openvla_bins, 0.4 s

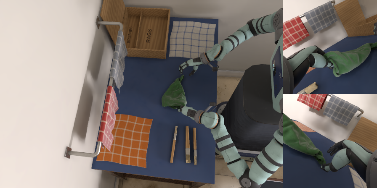R 247 -116 1450, -33 64 70, -94 -22 -24, 40, tips 13 13 104, 18 65 105, 4 66 105. L 210 76 1359, -21 -6 98, 94 27 22, 0, tips 12 -39 105, 20 -42 105, 3 -35 104. Base. Camera 1364, -9 -38 -92

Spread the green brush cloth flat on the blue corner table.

128 112 118 119 134 123 126 128 128 128 128 128 128 128 128 128 119 108 105 135 143 141 0 128 128 128 128 128 128 128 128 128 128 128 128
